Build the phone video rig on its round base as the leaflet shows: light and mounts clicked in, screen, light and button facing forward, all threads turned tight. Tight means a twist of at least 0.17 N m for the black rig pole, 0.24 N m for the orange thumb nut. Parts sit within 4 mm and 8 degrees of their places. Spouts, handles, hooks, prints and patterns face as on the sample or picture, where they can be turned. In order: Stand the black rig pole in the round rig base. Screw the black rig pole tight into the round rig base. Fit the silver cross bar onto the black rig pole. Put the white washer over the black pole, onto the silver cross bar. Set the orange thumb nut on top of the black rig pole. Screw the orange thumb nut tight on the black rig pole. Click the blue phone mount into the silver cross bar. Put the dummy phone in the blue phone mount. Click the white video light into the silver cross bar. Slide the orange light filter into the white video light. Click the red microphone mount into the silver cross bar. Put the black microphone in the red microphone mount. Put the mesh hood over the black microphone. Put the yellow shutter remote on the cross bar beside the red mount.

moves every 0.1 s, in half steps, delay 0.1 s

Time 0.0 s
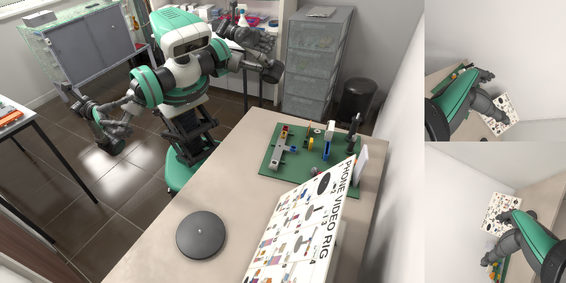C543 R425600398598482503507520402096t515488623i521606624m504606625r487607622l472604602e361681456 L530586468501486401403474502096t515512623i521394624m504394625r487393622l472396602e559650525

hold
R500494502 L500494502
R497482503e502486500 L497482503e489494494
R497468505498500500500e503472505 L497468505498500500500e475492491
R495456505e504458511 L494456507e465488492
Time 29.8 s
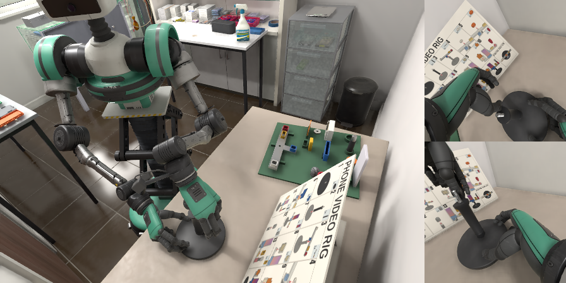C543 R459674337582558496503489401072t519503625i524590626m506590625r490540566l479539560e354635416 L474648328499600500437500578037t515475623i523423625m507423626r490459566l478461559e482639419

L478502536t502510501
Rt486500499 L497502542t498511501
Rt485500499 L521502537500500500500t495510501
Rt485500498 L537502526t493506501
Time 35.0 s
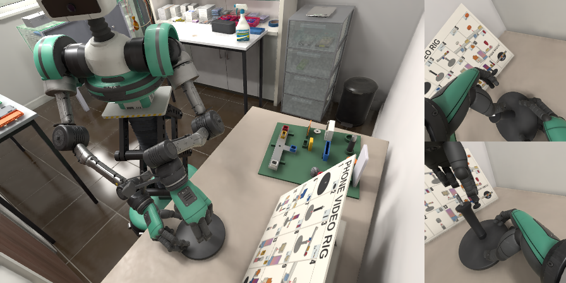C543 R459673337582557497503490401072t515504624i524590626m506591625r490540566l479539560e354635415 L469649328499600499437500578045t517483624i523423625m507423626r490459566l478461559e480640419

L500500547
Rt488499499 L515500544
L514500528
L506500511
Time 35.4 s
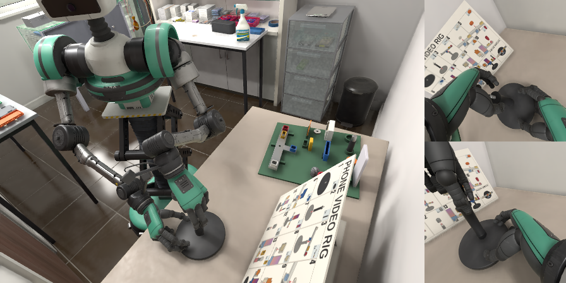C543 R459673337582557496503490401072t515504624i524590626m506591625r490540566l479539560e354635415 L469649338499600499437500578046t515483624i523423625m507423626r490459566l478461559e483643426

hold
hold
hold
Rt489500499
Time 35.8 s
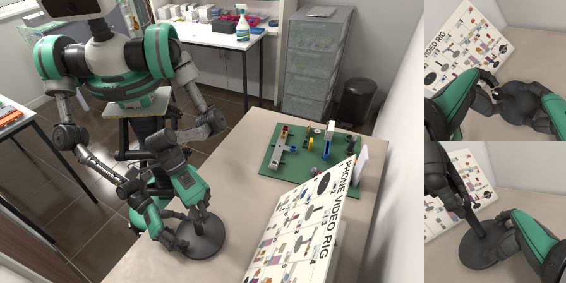C543 R459673337582557496503490401072t516504624i524590626m506591625r490540566l479539560e354635415 L469649338499600499437500578046t515483624i523423625m507423626r490459566l478461559e483643426

hold
hold
Rt489499499
hold
L501500496
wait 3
L503502497
L503502495
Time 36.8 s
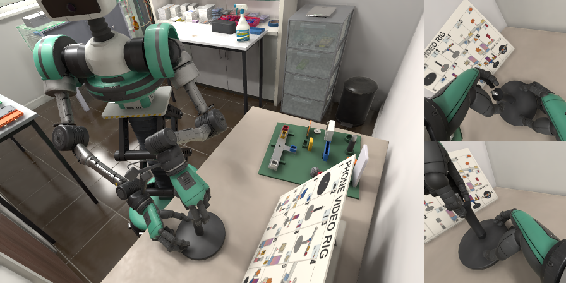C543 R459673337582557496503490401072t516504624i524590626m506591625r490540566l479539560e354635415 L469649338499600499437500578046t515483624i523423625m507423626r490459566l478461559e483643426

Rt489498499 L508502490
L513502488
Rt490498499 L526502493
L537500498
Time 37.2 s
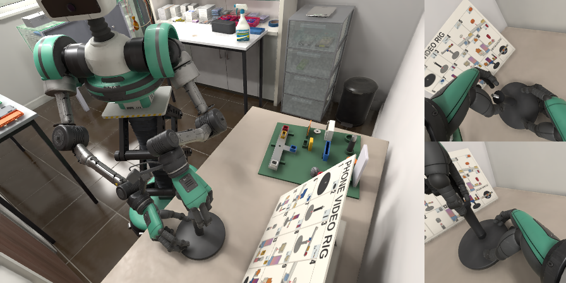C543 R459673337582557496503490401072t516504625i524590626m506591625r490540566l479539560e354635415 L472649336499600499437500578049t516487625i523423625m507423626r490459566l478461559e484642425

L543500489
L538502474t499493500
L521502461t501491500
Rt489496498 L503502456t504491500
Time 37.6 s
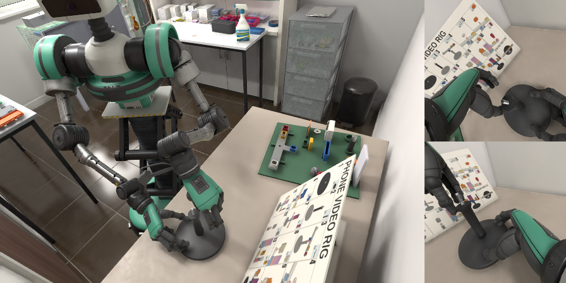C543 R459673337582558496503490401071t516505625i524590626m506591625r490540566l479539560e354635415 L479649333499600500437500578049t510486624i523423625m507423626r490459566l478461559e486641424

L500500463t506493500
L507502479t507497500
L513502515t504500500
L513500546t500503500
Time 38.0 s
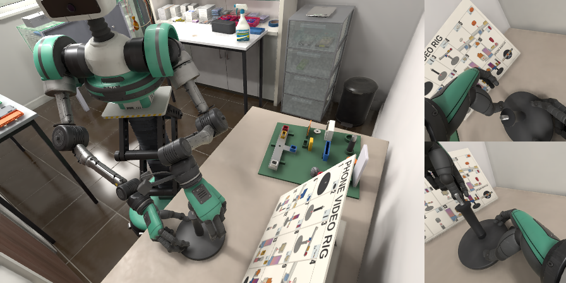C543 R459674337582557496503490401072t516503624i524590626m506591625r490540566l479539560e354635415 L480650329499600500437500578042t517479624i523423625m507423626r490459566l478461559e485640422

L492500558
Rt489498499 L467500548t498503500e506514530
L446500523
Rt489498499 L440500501
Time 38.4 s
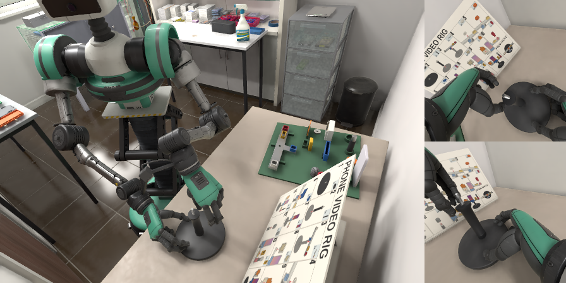C543 R459673337582558496503490401072t516504624i524590626m506591625r490540566l479539560e354634415 L475650338500600499437501578045t515483624i523423625m507423626r490459566l478461559e486643428

L457498493
hold
hold
hold
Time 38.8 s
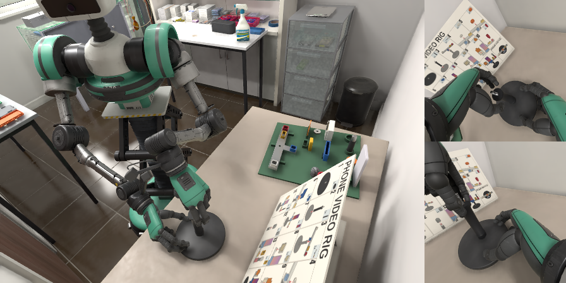C543 R459674337582558496503490401072t516504624i524590626m506591625r490540566l479539560e354635415 L469649338500600499437500578045t515483624i523423625m507423626r490459566l478461559e483643426

hold
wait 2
Lt500495500i500505500m499506500
L498498498
Rt488497499 Lt500495500i500505500m500506500
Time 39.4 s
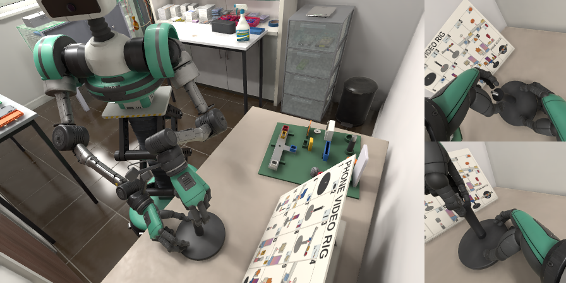C543 R459674337582558496503490401072t516504624i524590626m506591625r490540566l479539560e354635415 L469649338499600499437500578038t515480624i523427625m506427626r490459566l478461559e483643425

L500502500t500496500i500505500m500506500
Lt500496500i500505500m500506500
Lt500496500i500505500m500506500
L500500498t500501500i500505500m500501500
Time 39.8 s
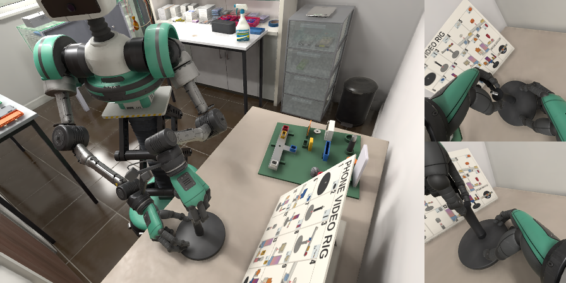C543 R459673337582558496503490401072t516504625i524590626m506591625r490540566l479539560e354634415 L469649338499600499437500578029t515477625i524433626m506433626r490459566l478461559e483643426

L500500498500504500500t500492498i500504499m500504498
L500500500500524500500t502476493i499510497m500512495r500500497l500500498
L500500500500546500500t504462485i498517494m499518492l501500497
L500500500500560502500t505459482i497519493m499520491r500500497
Rt488496498 L500500498500562502500i497521492m499521490r500500497l501499498
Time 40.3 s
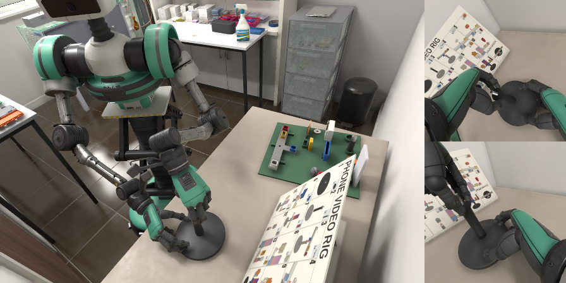C543 R459673337582558496503490401072t516504625i524590626m506591625r490540566l479539560e354634415 L469649338500600500455500589025t515474624i524434625m506434625r490459564l479461557e488642429

L500498498500562502500t504460482r500500497l501499498
L500500498500562500500r500500497l500500498
L500500498500562500500r500500497l500500498
L500500500500558502500
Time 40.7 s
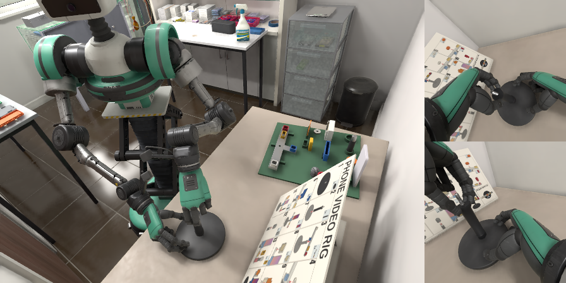C543 R459673337582558496503490401072t516504624i524590626m506591625r490540566l479539560e354634415 L469649338499600500497500600025t516474624i525435625m507434625r490459560l479460555e494640433

L500498500500536502500r500499497l500499498
hold
L500498498500502500500
Rt488497499 Lr499499499l500499499
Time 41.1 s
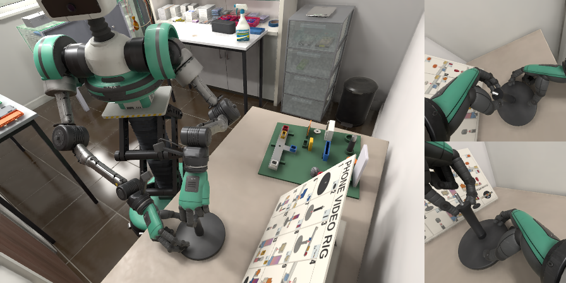C543 R459673337582558496503490401072t516504624i524590626m506591625r490540566l479539560e354634415 L469649338499600500519500598025t516474624i525435625m507434625r490459557l479459552e496639433

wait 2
Rt488497498 Lr500499499l500500499
L500500500500514500500
L500500500500538500500
L500500500500558500500
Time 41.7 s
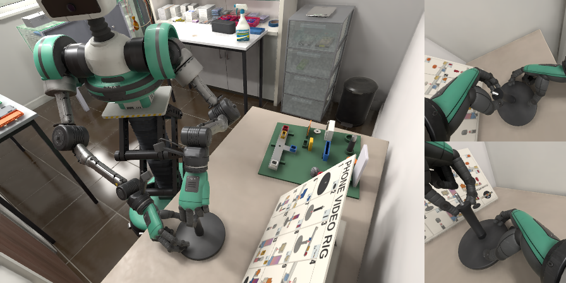C543 R459673337582558496503490401072t516504624i524590626m506591625r490540566l479539560e354634415 L469650338499600500525500597025t516474624i525435625m507434625r490457556l478458551e497638433

L500500498500566502500
Rt488498499 L500500498500566502500
L500500500500566500500
L500498500500552500500
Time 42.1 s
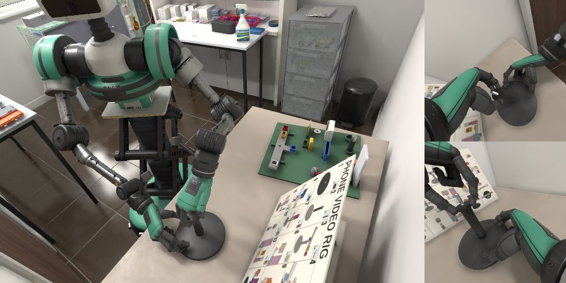C543 R459673337582558496503490401072t516504624i524590626m506591625r490540566l479539560e354634415 L469650338499600501565500576025t516474624i525435625m507434625r490457556l478458551e499633428

L500498498500528500500
hold
hold
L500500500500526500500
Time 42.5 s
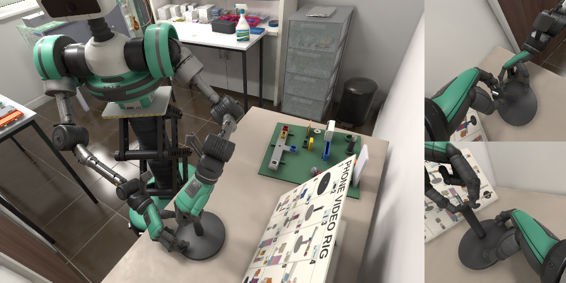C543 R459673337582558496503490401072t516504624i524590626m506591625r490540566l479539560e354634415 L469650338499600501578500563025t516474624i525435625m507434625r490457556l478458551e499632426

L500500500500552500500
L502500498500564502500
L500498498500566502500
L500498500500566500500
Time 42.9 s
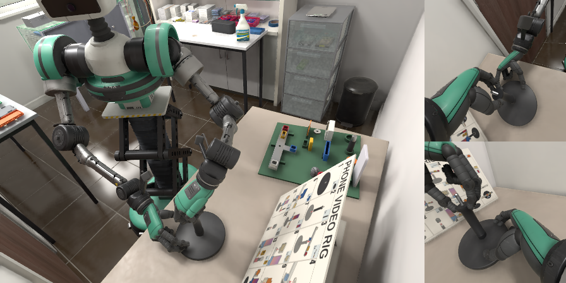C543 R459673337582557496503490401072t516504624i524590626m506591625r490540566l479539560e354634415 L469650338499600501594500533025t516474624i525434625m507434625r490457556l478458551e497627419

L500498500500562500500
L502498500500540500500
Lt505460482m498521491
hold
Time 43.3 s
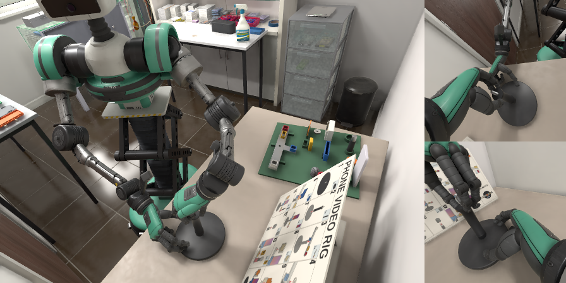C543 R459673337582557496503490401072t516504624i524590626m506591625r490540566l479539560e354634415 L469650338500600501600500498025t516474624i525434625m507434625r490457556l478458551e495623412

hold
L500498498t503471490i497515495m500515494
Lt501490498i499505499m501505499
Lt500501500i500499500m501499500e508490500
L502498498t500501500i500499500m500499500
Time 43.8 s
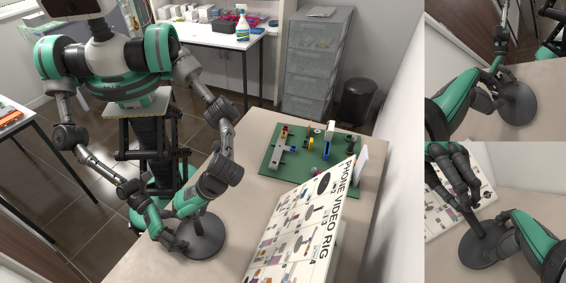C543 R459673337582557496503490401072t516504624i524590626m506591625r490540566l479539560e354634415 L469650338500600501600500498026t516475624i525434626m505434626r490457556l478458551e495622412

Rt487497498 L502498498t500501500i500499500m500498500
Lt500502499i500499499m500498499
L500500500t500505499i500495499m500495499r500501501l500501501
L500502500500494500500t499508500i499489499m500491499r500501502
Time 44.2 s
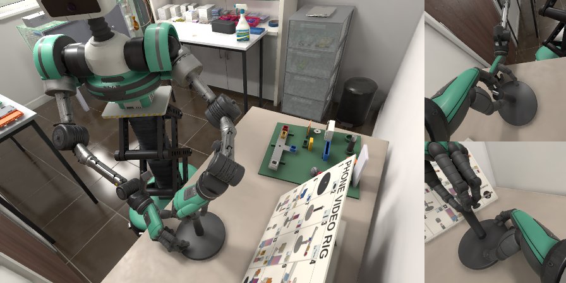C543 R459673337582557496503490401072t516504624i524590626m506591625r490540566l479539560e354634415 L470649338500600501600500499031t516477624i525431625m505431626r490457556l478458551e496622412

L500504500500464500500i499492500r500502506l501502505
L502502500500430500500m501496500r500501504l501501504
L502502500500408500500t500501500i499500500
Rt488498499 L500500500500404500500r500502503l501501503
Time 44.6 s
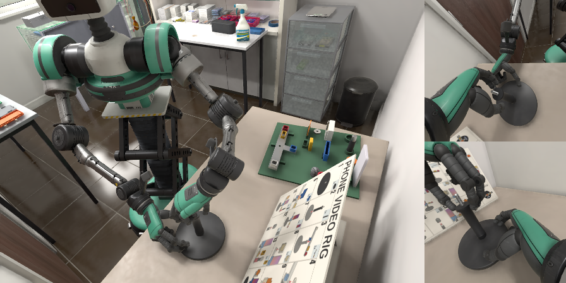C543 R459673337582557497503490401072t516503624i524590626m506591625r490540566l479539560e354634415 L470650338500600501595500530047t515484624i524422625m506423625r490459561l478460555e500627422

L498500500500404500500r500502503
L500500500500404502500r500501503
Rt488498498 L500500500500404502500l500500502
L500500500500406500500r500499501
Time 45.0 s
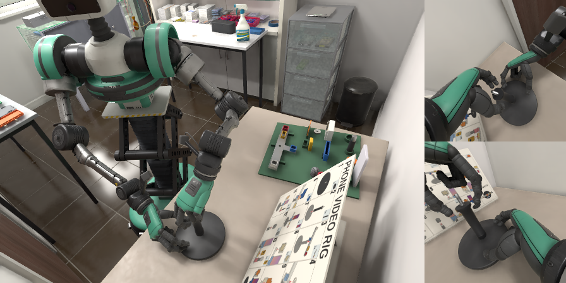C543 R459673337582557496503490401072t516504624i524590626m506591625r490540566l479539560e354634415 L469650338499600500555500583047t515484624i523422625m506423625r490461564l479462558e504632433

L498500498500406500500r500499501
L498502498500404500500r500499501
L498502498502404500500
Rt488499499 L498500498502404500500r500500501
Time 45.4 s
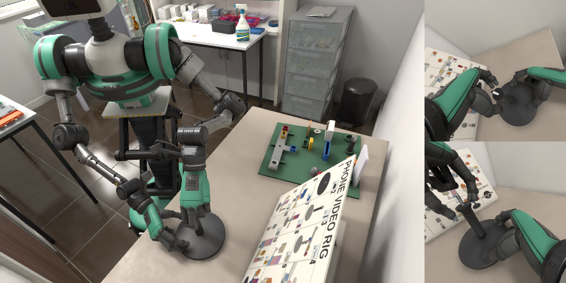C543 R459673337582558496503490401072t516504624i524590626m506591625r490540566l479539560e354634415 L469649338499600499492501600047t515484624i523422625m506423625r490460565l479461559e499636433

L498500498502404498500
L498502500502410498500
Rt488499499 L498502500500440498500
hold
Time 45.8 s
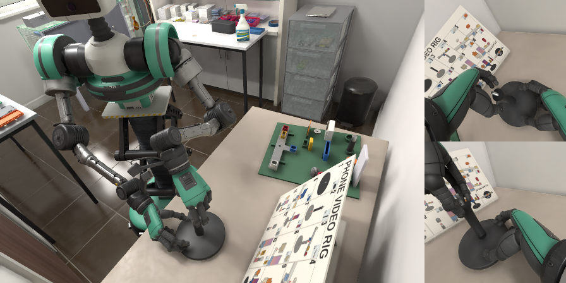C543 R459673337582557496503490401072t516504624i524590626m506591625r490540566l479539560e354634415 L469649338499600498434501575047t515484624i523422625m506423625r490460566l479461559e489639425

hold
hold
L500500500502500500500
hold
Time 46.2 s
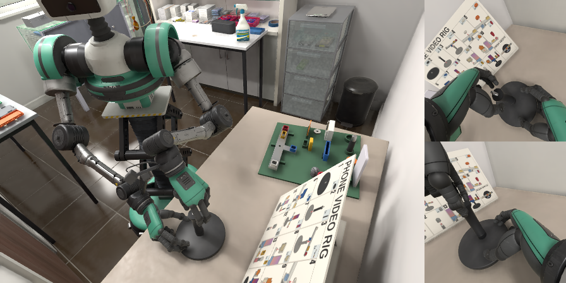C543 R459673337582558496503490401071t516504624i524590626m506591625r490540566l479539560e354634415 L469649338499600498431501572047t515484624i523422625m506423625r490460566l479461559e488639424

L500500498t500495500i500504500m500505500
L502498498
Lm500505500
Lt500496500i500504500m500505500
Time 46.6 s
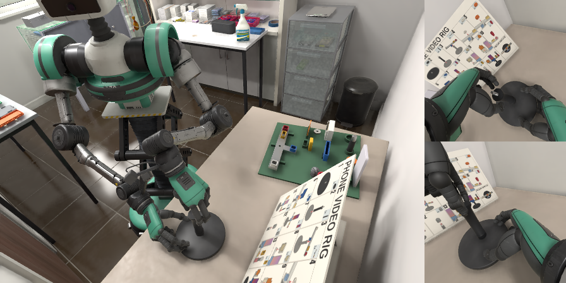C543 R459673337582557496503490401071t516504624i524590626m506591625r490540566l479539560e354634415 L469649338499600499431501572039t515480624i523426625m506427625r490460566l479461559e488639424

L500502498m500505500
Rt488498499 Lt500497500i500503500m500505500
Lt499500500i500503500m500505500
Lt500501500i500503500m500505500
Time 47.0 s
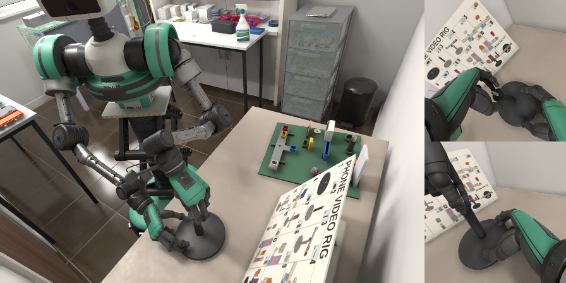C543 R459673337582557496503490401071t516504624i524590626m506591625r490540566l479539560e354634415 L469649338499600499431501572032t515478624i523429625m506433625r490460566l479461559e488639424

L500502500502514500500i500503501m500500499
L500502500502540500500i500503500m500499499
Rt488498498 L500502500500560500500i500504500m500499500
Rt488497498 L500500500498568502500i500505500
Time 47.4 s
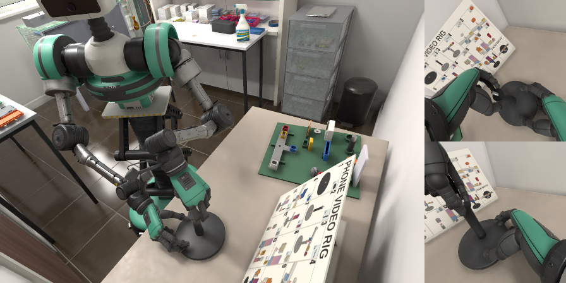C543 R459673337582557497503490401072t516504625i524590626m506591625r490540566l479539560e354634415 L469649338499600500444500583031t515479624i523433625m506433625r490460566l479461559e493638428

L500500500500568502500t501485497i499507498m500506498r500500499l500499499
L500500500500568502500t503470490i498514495m499513494r500500497l501499498
L498500500500554500500t504460483i497520492m499519491l501500497
Lt503465486i498519493m499516493r500500497l501500497
